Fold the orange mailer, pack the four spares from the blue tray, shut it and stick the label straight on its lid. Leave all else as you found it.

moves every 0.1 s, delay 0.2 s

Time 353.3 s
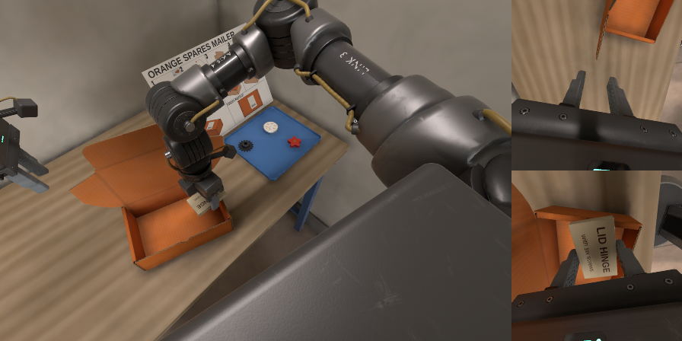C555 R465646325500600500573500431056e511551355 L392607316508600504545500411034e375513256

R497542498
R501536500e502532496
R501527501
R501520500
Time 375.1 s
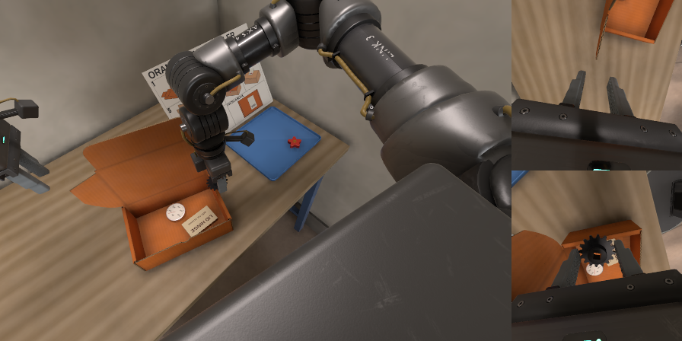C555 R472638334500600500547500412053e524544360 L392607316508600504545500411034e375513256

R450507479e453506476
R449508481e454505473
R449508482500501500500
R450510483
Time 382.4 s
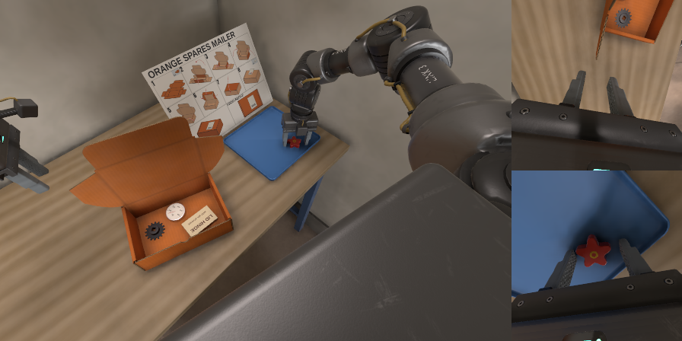C555 R535671398500600500600500509067e567562362 L392607316508600504545500411034e375512256

R500500499500500500497
hold
R500500500500500500497
hold
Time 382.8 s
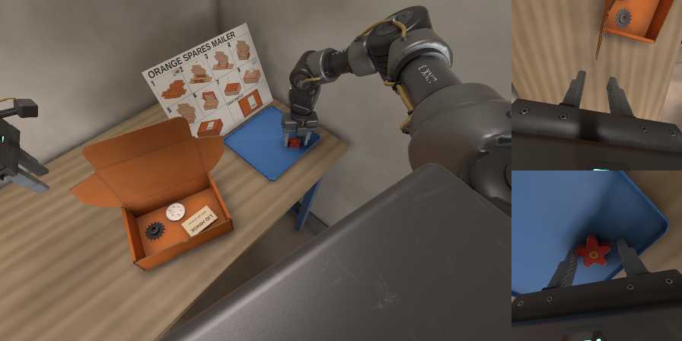C555 R535671398500600500600500509061e567562362 L392607316508600504545500411034e375512256

R500500500500500500497
hold
R500500500500500500497
hold
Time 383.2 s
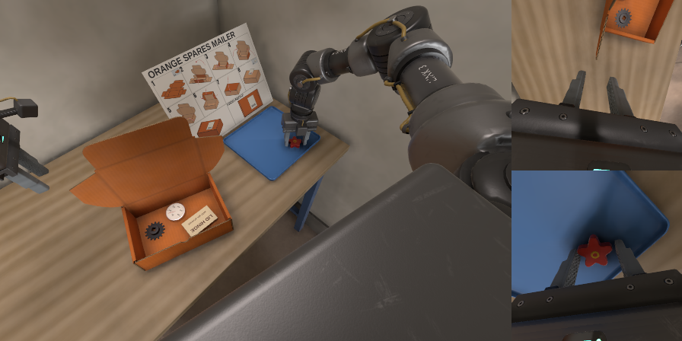C555 R535671398500600500600500509055e567562362 L392607316508600504545500411034e375512256

R500500500500500500497
hold
R500500499500500500497
hold
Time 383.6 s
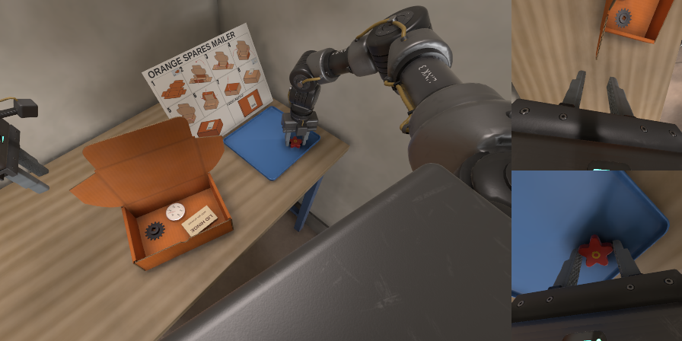C555 R535671398500600500600500509049e567562362 L392607316508600504545500411034e375512256

R500500500
hold
R500496500
R500490500
R500481500
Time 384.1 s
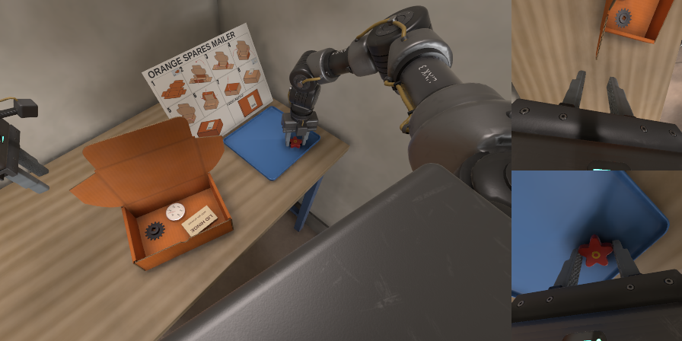C555 R535671398500600500600500509048e567562362 L392607316508600504545500411034e375512256

R500473500
R500466500
R500465500e508476499
R500473500e505480500
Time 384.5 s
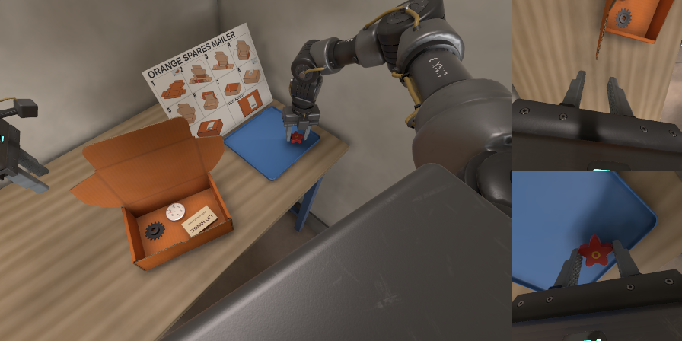C555 R535662398500600500600500509048e570557362 L392607316508600504545500411034e375512256

R500487500
hold
R500500500
hold
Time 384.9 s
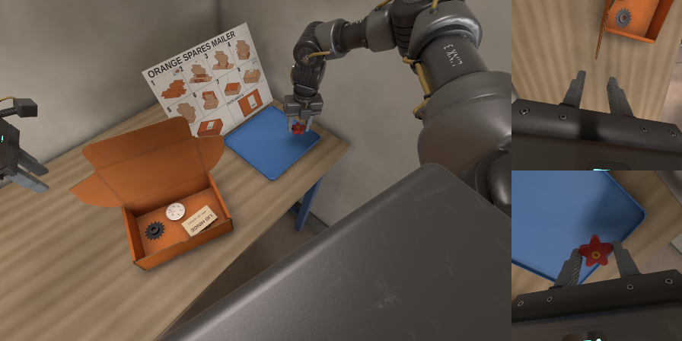C555 R535653398500600500600500509048e572550362 L392606316508600504545500411034e375512256

R500498499
R500488499
R497478497
R486478484
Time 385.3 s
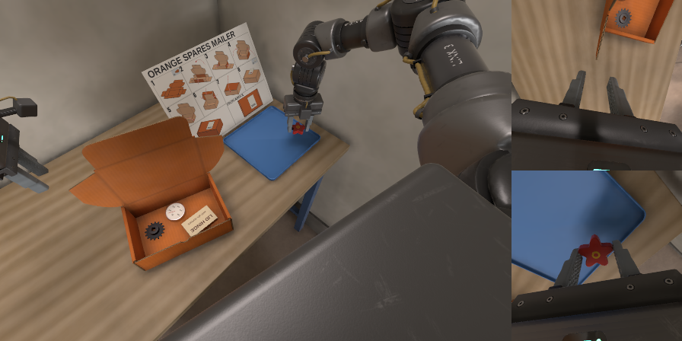C555 R535653397500600500600500509048e572550362 L392606316508600504545500411034e375512256

R475484470
R467491460
R464496457
R463500456e481499504
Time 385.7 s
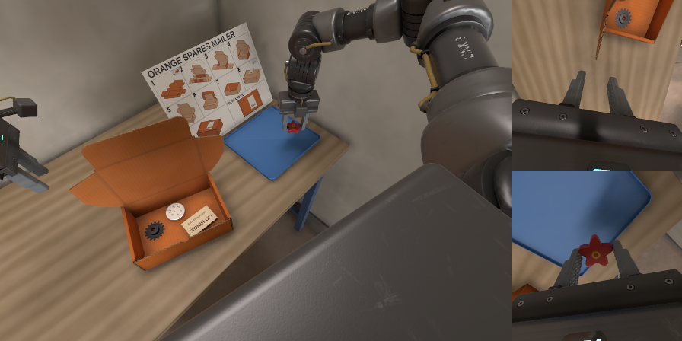C555 R528645389500600500600500509048e573545362 L392606316508600504545500411034e375512256

R462500456e477499505
R463500456e471501504
R464500456500499500500e469501504
R463500456e464501503
